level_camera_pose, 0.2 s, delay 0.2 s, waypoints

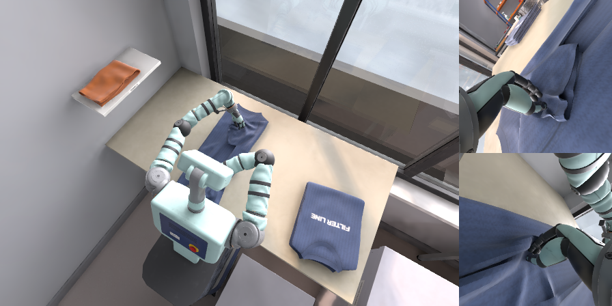R -195 1137 459, -1 100 4, -29 -4 96, 3, tips 12 31 104, 17 47 105, 4 47 105. L 15 1133 755, 4 100 -3, -74 5 67, 10, tips 14 -28 105, 18 -51 106, 3 -51 105. Base. Camera 1151, -3 89 46, 100 3 0
R451784365499600504471496596003t500500500i500500500m500500500 L504783439504600497426505567010t500500500i500500500m500500500 B500500500

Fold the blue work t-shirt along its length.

R451785365499600504475496597003t501500500m500501499 L505784439503600497429504570009t498499499i500499500
